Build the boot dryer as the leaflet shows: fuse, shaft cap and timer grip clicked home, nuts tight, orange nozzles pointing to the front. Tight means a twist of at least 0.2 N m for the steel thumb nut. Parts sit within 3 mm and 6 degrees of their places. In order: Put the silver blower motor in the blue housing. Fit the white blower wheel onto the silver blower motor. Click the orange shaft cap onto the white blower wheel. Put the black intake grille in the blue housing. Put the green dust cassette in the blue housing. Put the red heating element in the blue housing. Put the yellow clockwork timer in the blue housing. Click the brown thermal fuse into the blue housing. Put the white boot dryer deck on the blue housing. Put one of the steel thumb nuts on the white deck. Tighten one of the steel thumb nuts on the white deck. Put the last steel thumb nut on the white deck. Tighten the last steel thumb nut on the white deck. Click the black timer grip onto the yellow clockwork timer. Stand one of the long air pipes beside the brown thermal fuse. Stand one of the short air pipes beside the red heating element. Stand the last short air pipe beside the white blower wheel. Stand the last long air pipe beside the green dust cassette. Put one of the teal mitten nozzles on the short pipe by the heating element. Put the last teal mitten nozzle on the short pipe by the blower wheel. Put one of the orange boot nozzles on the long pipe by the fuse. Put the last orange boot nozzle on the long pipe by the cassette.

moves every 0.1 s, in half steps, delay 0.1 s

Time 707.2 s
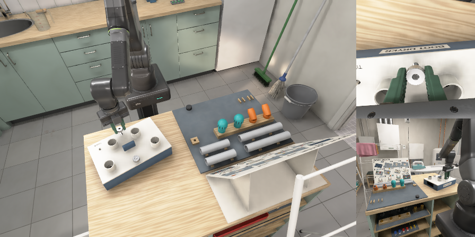C548 R432679399500600500585500553026e445555463

R501512502
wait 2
R499498502
hold
R499500502
R501508502
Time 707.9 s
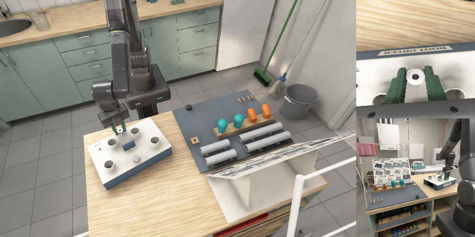C548 R432682399500600500585500553026e445556461

R501516502
R499512502
hold
hold
R502502501498542499500
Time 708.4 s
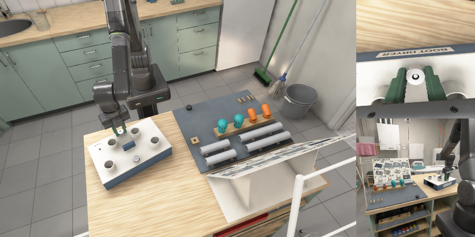C548 R432684399500600500585500553026e445556459

R502502501498584499500
R502502501500602500500
R502502501500604500500
R502502501500604500500
R502502501500604500500
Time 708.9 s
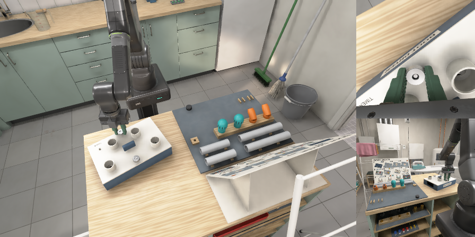C548 R432684399500600500599500488026e445556459

R502502501498604499500
R502502501498604499500
R502502501501604498500
R502502501501604498500
R502502501498604499500
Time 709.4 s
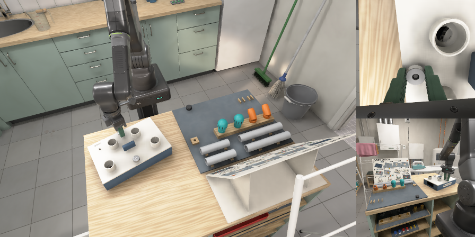C548 R432684399500600500548500412026e445556459

R502502501498604499500
R502502501500604500500
R502502501500604500500
R502502501498604499500
R502502501498604499500
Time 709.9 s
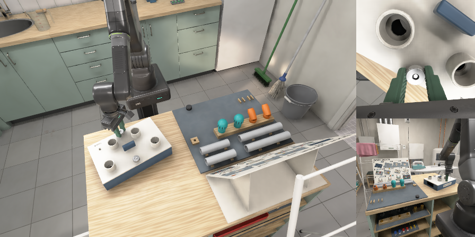C548 R432684399500600500456500410026e445556459

R502502499498604499500
R502502499498596499510
R502502499498560499509
R502502499500524500500
hold
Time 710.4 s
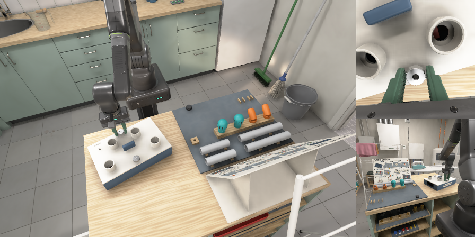C548 R432684399500600500404500472036e445556459

hold
hold
hold
hold
R499498502498454499500
R499498504498406499500
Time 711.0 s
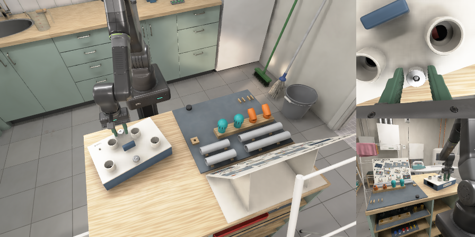C548 R432684398500600500403500474035e446557459

R499496504500388500500
R499498502500388500500
R500498500500388500500
R501500502499388502500
R501498502499388502500
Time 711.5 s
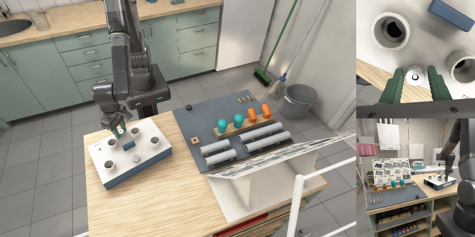C548 R432684399500600500466500406035e445556459

R501498502500388500500
R499498502500388500500
R499500502500388500500
R499500502500388500500
R499500502499388502500
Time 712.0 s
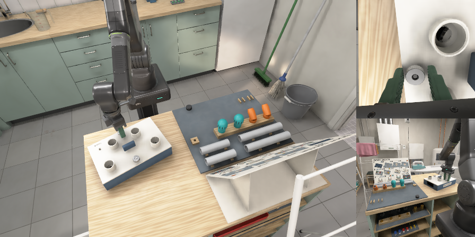C548 R432684399500600500564500423035e445556459

R499498502499388502500
R501498502500388500500
R502498501500388500500
R500500500499388502500
R499500502499388502500
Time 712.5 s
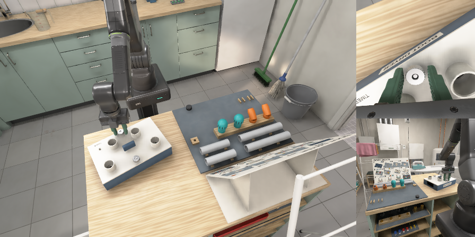C548 R432684399500600500599500517035e445556459

R501498502500388500500
R501498502500388500500
R499498502499388502500
R499500502499388502500
R501500502500388500500
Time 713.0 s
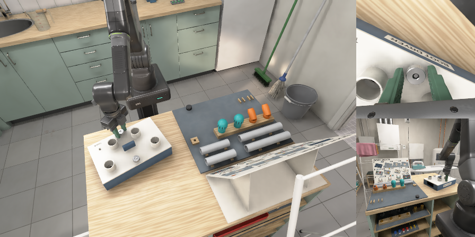C548 R432684399500600500535500594035e445556459

R501500502500388500500
R499498502500388500500
R499498502499388502500
R499498502499388502500
R501498502500388500500
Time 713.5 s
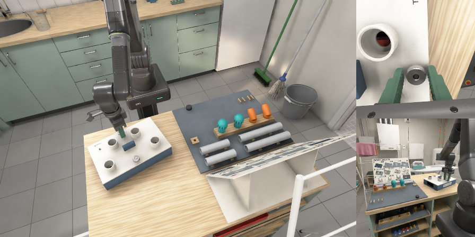C548 R432684399500600500437500577035e445556459

R500498500500396500500
R500500500500434500500
R499500502500476500500
hold
R501498502500500500477
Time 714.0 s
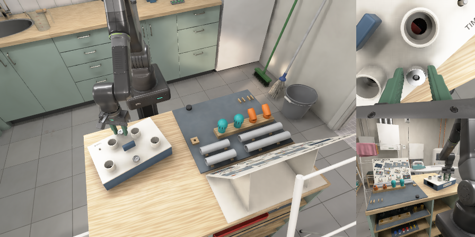C548 R432684399500600500401500517035e445556459

hold
hold
hold
hold
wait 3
R501500502498546499500
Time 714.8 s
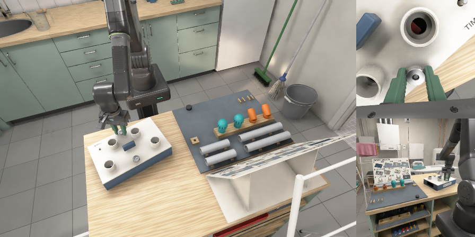C548 R432684399500600500401500517026e445556459

R501500502498594499500
R501500502500612500500
R501500502501612498500
R502500501501612498500
R502500501500614500500
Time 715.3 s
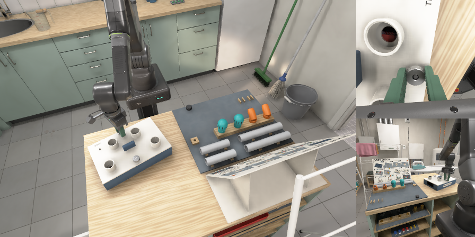C548 R432684399500600500439500579026e445556459

R502500501498614499500
R502500501498612499500
R502500501500612500500
R502500501498612499500
R502500501498612499500
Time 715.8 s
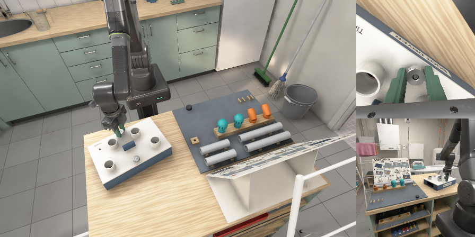C548 R432684399500600500538500592026e445556459

R502500499498612499500
R502500499498612499500
R502500499498612499500
R502500499498612499500
R501500498498614499500
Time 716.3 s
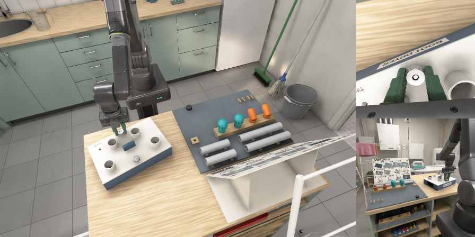C548 R432684399500600500599500514026e445556459

R501500498498614499500
R501500498498612499500
R501500498498612499500
R500500500498612499500
R500500500498612499500
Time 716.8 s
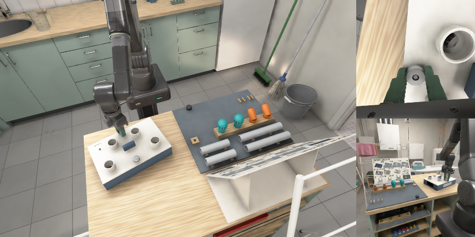C548 R432684399500600500561500421026e445556459

R500500500498612499500
R500500500498612499500
R500500500498612499500
R500500500498612499500
R500500500498612499500
